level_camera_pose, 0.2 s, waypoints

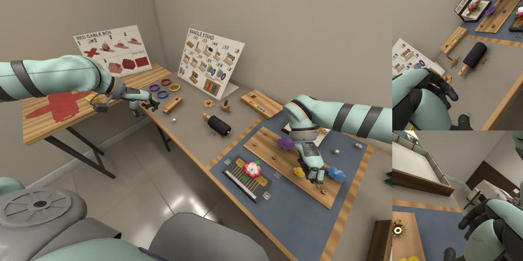R 323 428 146, 17 96 -24, -11 -23 -97, 20, tips 14 17 91, 13 62 92, 5 37 62. L -189 323 338, 0 100 -1, -86 0 -51, 15, tips 14 -20 90, 14 -58 92, 5 -37 62. Base. Camera 1315, -5 79 62, 100 6 0
R581607287517596476489477403020t500500500i500500500m500500500 L453581335500600499414500449015t500500500i500500500m500500500 B500500500

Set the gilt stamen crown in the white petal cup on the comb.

R585607285518595474465482408020 Lm500500499
